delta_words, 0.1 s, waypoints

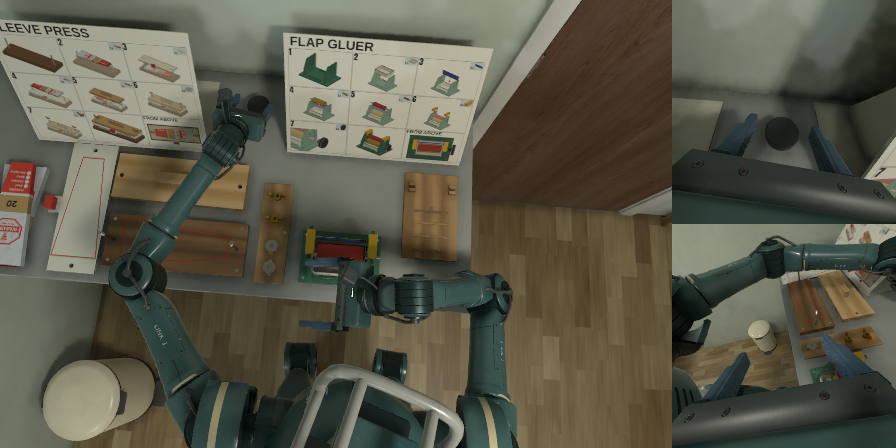R -42 905 87, -83 55 7, 8 -1 100, 100. L -189 1058 549, 20 57 79, 97 1 -25, 72. Base. Camera 1122, 1 97 23, 100 -1 0

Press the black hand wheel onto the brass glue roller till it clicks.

R left 1 tipaway 0 L right 5 down 34 away 13 tipaway 0 B500500500
